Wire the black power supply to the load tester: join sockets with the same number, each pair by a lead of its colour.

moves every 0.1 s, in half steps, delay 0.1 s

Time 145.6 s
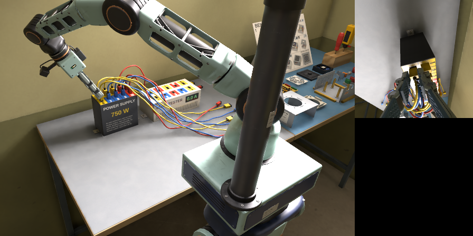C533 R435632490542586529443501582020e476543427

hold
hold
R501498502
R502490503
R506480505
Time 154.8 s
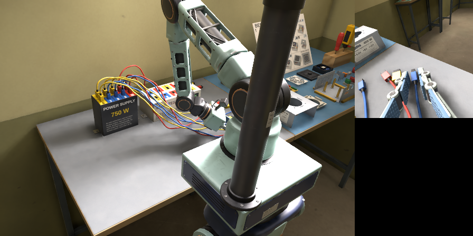C533 R575672488587549495494500400021e505552477

R500510500500500503490
R498508501500500503485
hold
hold
hold
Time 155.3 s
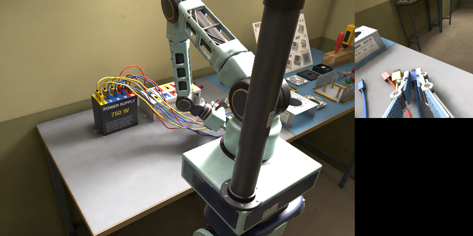C533 R575672488587549495494500400012e506552477

hold
hold
hold
R489488506498496511500
R478468511496494521500
R469452516492492526500
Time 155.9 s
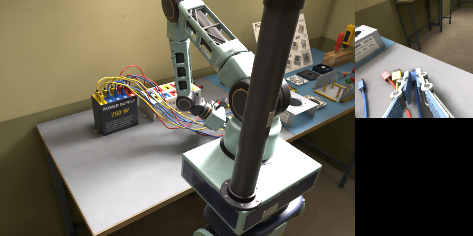C533 R573671489585553496496499400011e509545475

R461452522490490530500
R452452526491488532500
R449456529491490532500
R443458531490490533500
R437458535490488533500
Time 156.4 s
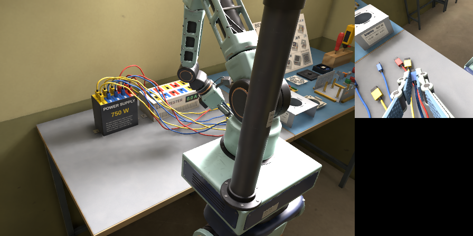C533 R561658495566575498507491401011e526522465

R432460536491488532500
R427462540491488532500
R426464541490490533500
R424466542490490533500
R420470543491488534500
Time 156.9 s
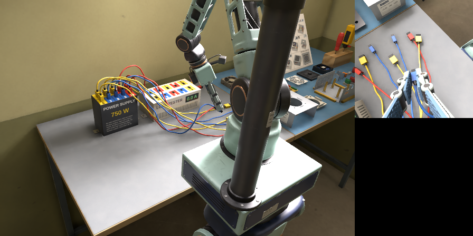C533 R542648506541591496521487403011e539514460

R417472543491488534500
R418474544491488534500
R418478544491488534500
R421484542490490533500
R420486540490490533500
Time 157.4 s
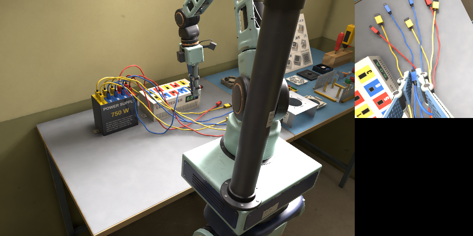C533 R520641518511599491536488407011e546517465

R423490538491488534500
R426494538491488534500
R429498536491490534500
R434502532491490534500
R439506529493490533500
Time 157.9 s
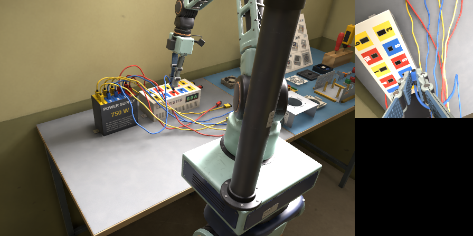C533 R502639527485597483547492412011e551526475

R444508525493490533500
R446514521493490530500
R450518517494492525500
R460520507496496515500
R473518501499498508500
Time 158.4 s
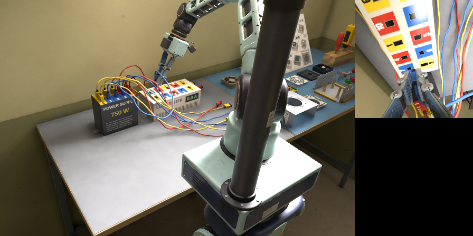C533 R486641534461588473557500418011e555541486

R486510498
hold
hold
hold
hold
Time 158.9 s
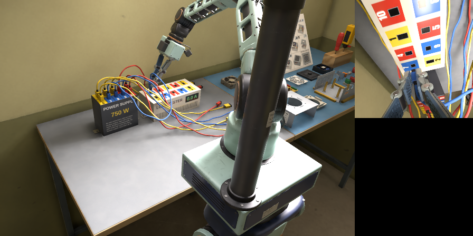C533 R482644534458586472557502418011e555544488

hold
R502500499
hold
hold
hold
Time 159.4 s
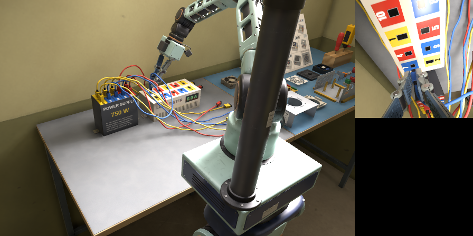C533 R483644534458586472557502418011e555544488

hold
hold
R499510498499500498500
R499520498
R498518501
R501510502
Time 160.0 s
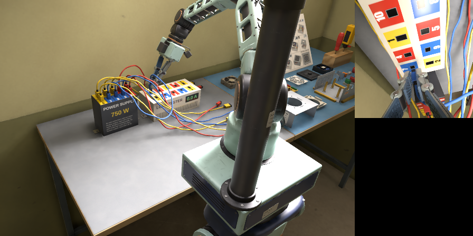C533 R482646534458586472557501418011e554545488

R500508500
R500510500
R500510500
R499510498
hold
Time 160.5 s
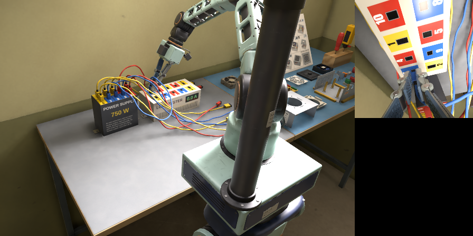C533 R483648534458586472557501418011e554546489

R499508498
hold
hold
R499514498
R499522498500500497500
R499528498
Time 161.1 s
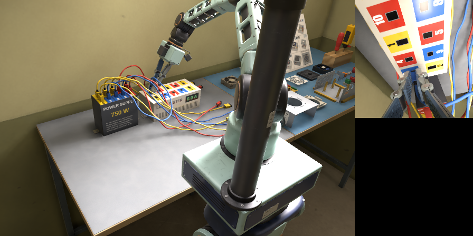C533 R483649534458586472557501418011e554547489

R499528498
R499526498502500496500
R499524498
R499514498499500498500
R500504500
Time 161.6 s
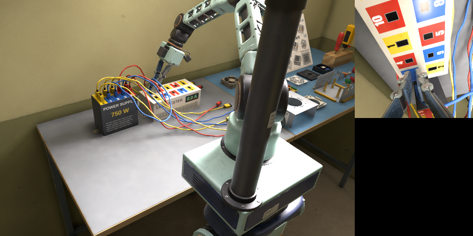C533 R483650534458586472557501418011e554548490

R500498500500500500500
R500496500
hold
hold
R500498500500500500510
R500498500500500500507
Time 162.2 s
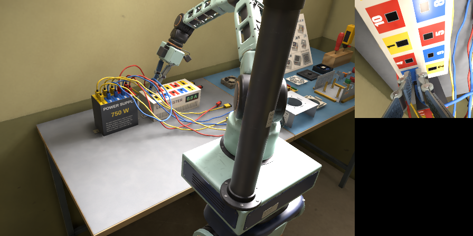C533 R483650534458587472557501418011e554547489

R505496504
R512490509
R521482514
R528474514502500499516
R546476511506498491500
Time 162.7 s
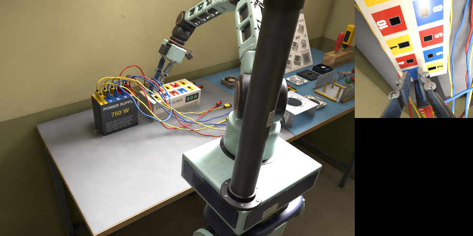C533 R486647536458587472557501418018e556545489

R564478505513498480500
R573486497518500474500
R577492492521500472500
R583498490521500469500
R586500490523500468500
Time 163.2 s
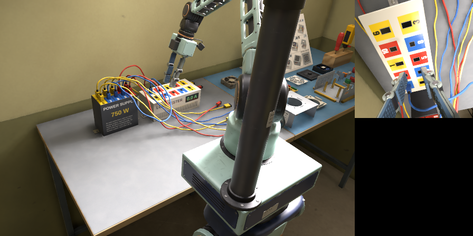C533 R502643536474595483558501418034e556533481

R590504490523500468500
R591506491520500467500
R591510494520500467500
R588512496523500468500
R582516498523500468500
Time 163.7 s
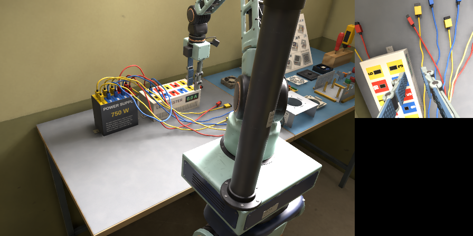C533 R526644534504600504558501418034e552519468

R578518501522500466500
R572520506520500467500e454496489
R566520508521500469500e448506497
R560522510523500468500e431516502
R551526511523500468500
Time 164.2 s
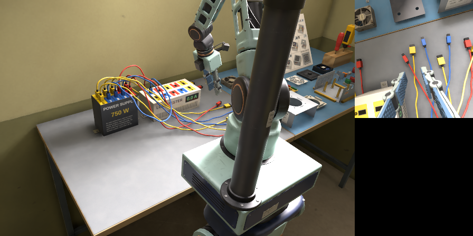C533 R549649534535590525558501419034e537518464

R541528514522500466500
R533528517522500466500
R527528519523500468500
R520530520523500468500
R513534520525500466500
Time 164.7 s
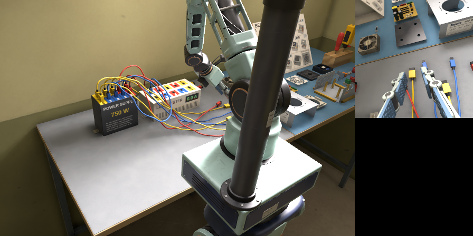C533 R558655538556572540558500419034e518528467

R508538521524500469500
R503538518517500480500
R501534512507500490500
R501520504502500496500
hold
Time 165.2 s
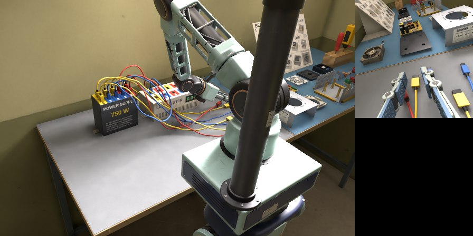C533 R561665543570551550558500419034e500550472

hold
hold
R502510506500500500495
R503518510
R502520509
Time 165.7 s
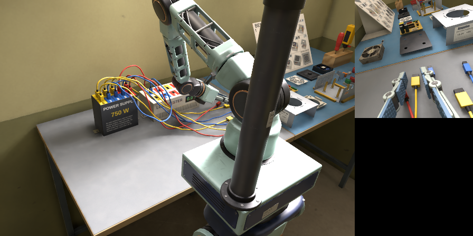C533 R561667544571550550558500419029e500552473

R500518503
R500516500
R500516500
R502510496
R502504493
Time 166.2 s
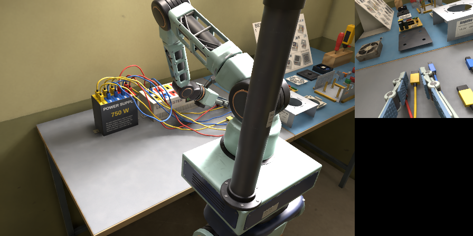C533 R561670544571550550558500418029e499556474

R504500492
R507500492
R505504494
R503508498
R500512500
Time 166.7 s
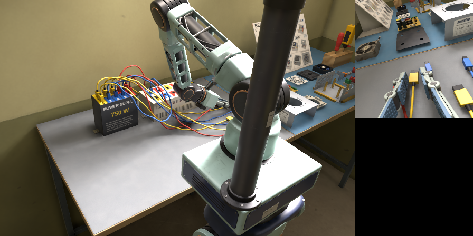C533 R562671542570550550558500419029e498557474

R500514500
hold
R500510500
R500510500498500501490
R500510500498500501490
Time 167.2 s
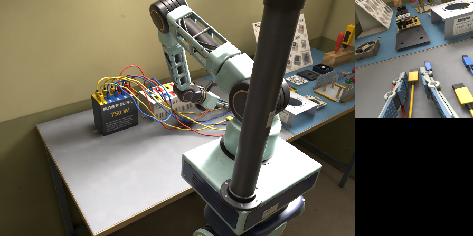C533 R562672542571549550558500419029e498558474

R500510500498500501490
R500510500500500503490
R500508500500500503490
R500508500497500502490
R500508500497500502490
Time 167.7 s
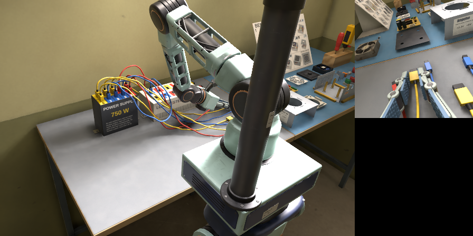C533 R562672542571549550558500419020e498558474

hold
hold
hold
hold
R489488496495500506500
R476466491491500514500
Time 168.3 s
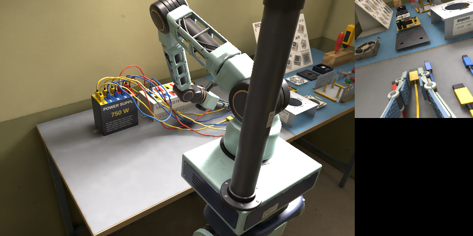C533 R562672542571549550558500418020e498558474

R461444485486500521500
R450438480482500526500
R440438477479500528500
R435438477477500530500
R429440476477500530500
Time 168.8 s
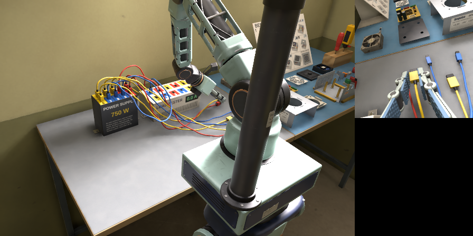C533 R549658537557571541558500419020e515528466

R426442475479500531500
R424446475479500531500
R421448475477500530500
R420454478477500530500
R422460479477500532500
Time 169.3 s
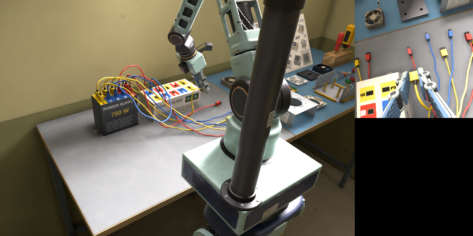C533 R529643531534590526558501419020e533515459

R426466481477500532500
R430472483479500531500
R432478486479500531500
R436484488476500531500
R441492492476500531500
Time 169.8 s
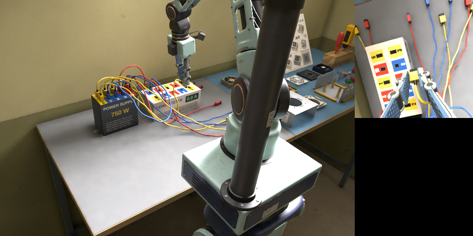C533 R510635526507600507558502419020e543515461

R446498495479500531500
R453504498479500531500
R459510499479500531500
R466516501479500531500
R470520503479500531500
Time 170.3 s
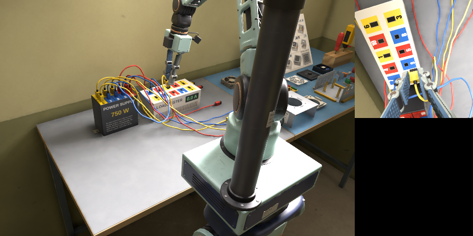C533 R497636525479597487558502418020e552523472

R474526502480500530500
R476532501482500526500
R478532497489502518500
R482526496494502509500
R489514496
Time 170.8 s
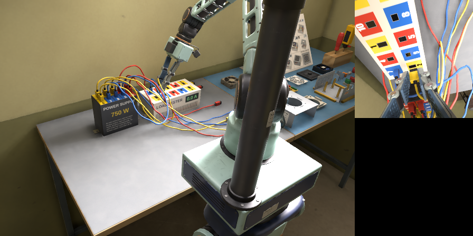C533 R490643526459587473557502418020e559534482

hold
hold
R503500500
hold
hold
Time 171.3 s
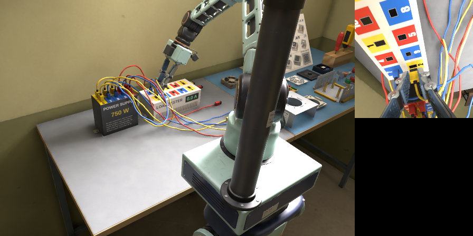C533 R489644525457586473557502418020e559536483

hold
R497506500500498500500
R497512500
R497514500
R500512500
R502512499
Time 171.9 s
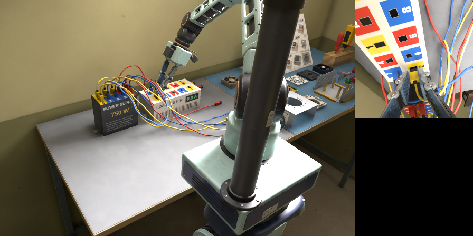C533 R489646525458586472558502418020e558537483

R500514500
R499518498499500498500
R499524498
R499532498500500497500
R499534498502500496500
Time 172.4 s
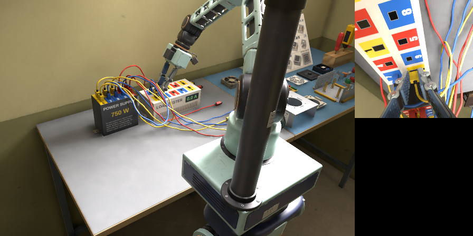C533 R489648525457586472558502418020e558539485

R497530500
R499526498
R499514498500500497500
R499504498499500498500
R499500498
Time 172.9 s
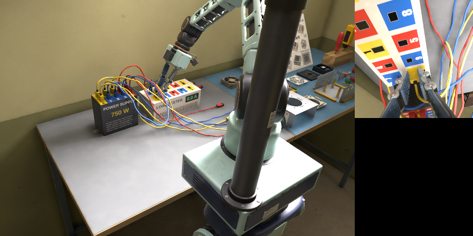C533 R489650525458586472558502418020e558539485

R499496498
R499496498500500500500
hold
hold
R500498500500500500510
R500500500500500500507
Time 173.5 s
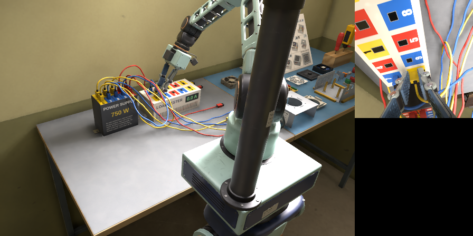C533 R489649525458586472558501418020e558539485

R505496504
R512490509
R521480514
R526474518500500500503
R532470529507500492500
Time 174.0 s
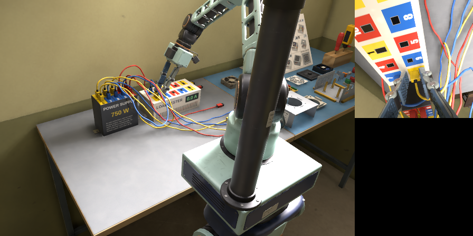C533 R491647527458586472558501418027e559538484

R536468538512500483500
R537472545516500475500
R539480551518502471500
R539488558520502470500
R541494564521500469500
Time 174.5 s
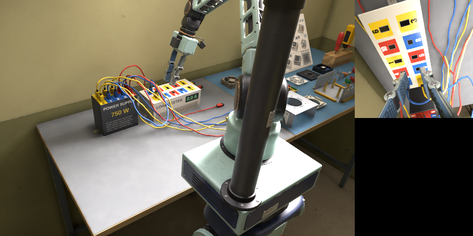C533 R502639539475596484557501418030e552532480

R545500569521500469500
R546506571521502469500
R548514574521502469500
R547522575523500470500
R544530575523500470500
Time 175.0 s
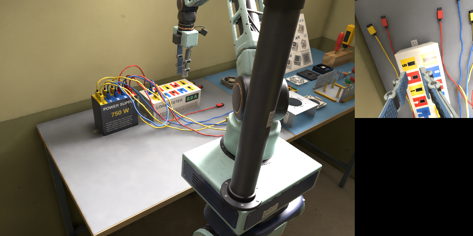C533 R515640558504600503557500418030e542536482

R544534572523500470500
R542540569521500469500
R539546565521502469500
R533552557523502470500
R530552550521500472500
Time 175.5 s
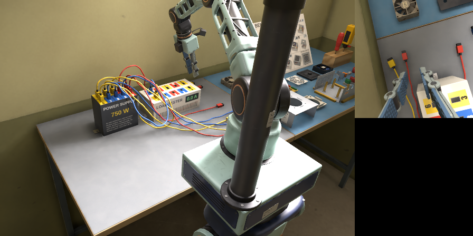C533 R525649575529594519556499417030e532546486

R524552542518500474500
R517552532516500481500
R513544520510500487500
R507534510
R502518503
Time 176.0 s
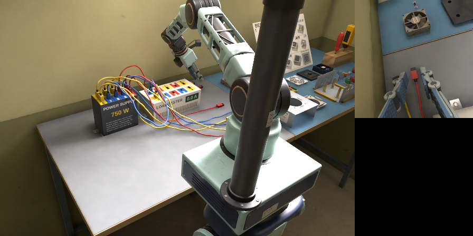C533 R531661585547583531556500417030e522562489

hold
hold
hold
R502512503500498500496
R502522506
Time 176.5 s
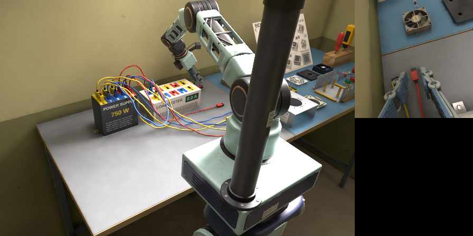C533 R532664585547582532556500417030e522564490

R502526503
R501522502
R500522500
R500522500
R500518500
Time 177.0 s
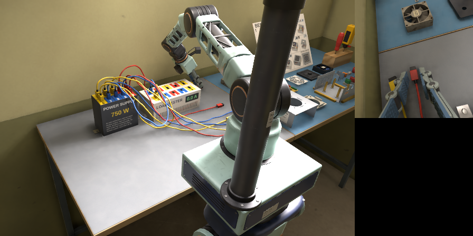C533 R532670586547582532557500418026e522569491

R500514500
hold
hold
R498506501500500500474
hold
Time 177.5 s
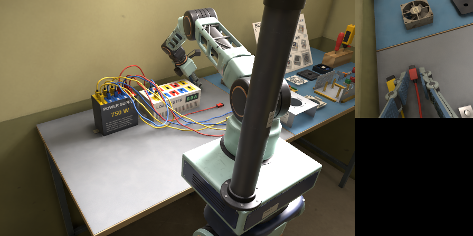C533 R532672586548582532557500418026e521570491

R498506501
hold
hold
hold
hold
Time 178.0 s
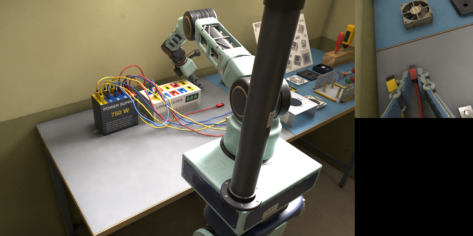C533 R532672586548582532557499418015e521570491

hold
R495482496496500508500
R491458492489500516500
R490440487484500522500
R487440480481500527500
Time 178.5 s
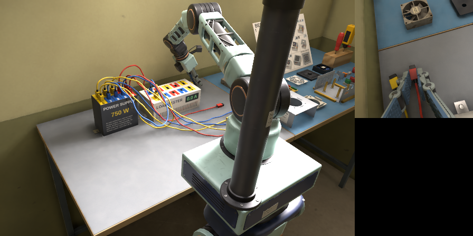C533 R531665584539588527557500418015e527563491

R482440476479500531500
R477438472479500531500
R474440469479500531500
R472444466477500530500
R472448463477500530500
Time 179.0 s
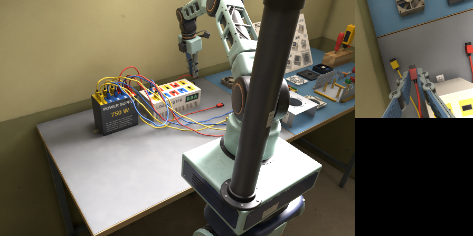C533 R524649577513599509557501418015e541552491

R468452461479500531500
R467456460477500532500
R465462457476500531500
R465470457477500530500
R463474455479500531500
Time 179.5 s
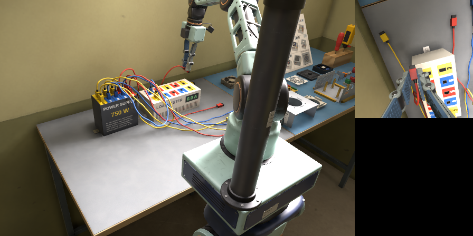C533 R516638567487599491557500418015e548550491

R465482454479498531500
R465490457477498530500
R464496459477500530500
R464500459479500531500
R466506458479500531500
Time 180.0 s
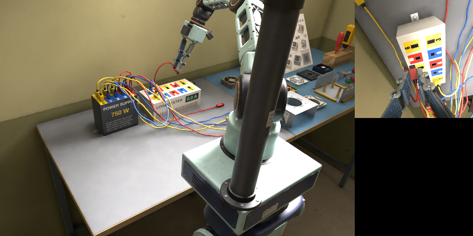C533 R505635554458586471557501418015e558554492

R468510461479500531500
R468518464477500530500
R469524466477500530500
R470528467482500529500
R471532469484500525500
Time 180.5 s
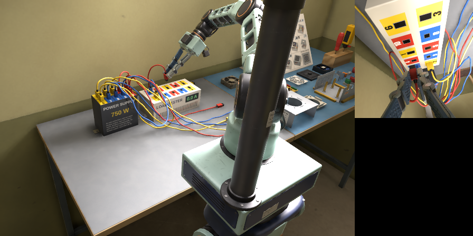C533 R496640544436564457557501418015e565566495

R476530475489500516500
R481524484
R491512492
R498504497500500500500
hold
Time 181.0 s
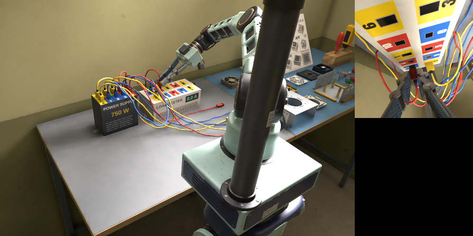C533 R492645540432557454557501418015e566571496

hold
hold
R497506500
R496512501500498497500
R496514501
R498510501
